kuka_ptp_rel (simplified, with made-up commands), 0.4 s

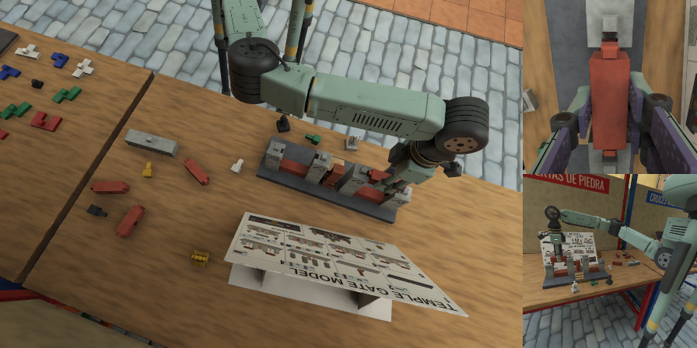R joints -20 105 -88 71 -76 97 2, 562 509 154, 0 0 -100, 100 0 0, 28. Torso joints 616. Base. Camera 891 274 761, -36 -8 -93, -34 94 5

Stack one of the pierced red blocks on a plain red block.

PTP_REL {A1 0.13, A2 -0.66, A3 -0.42, A4 0.57, A5 -0.44, A6 -0.72, A7 0.26}
GRIP(19.5)
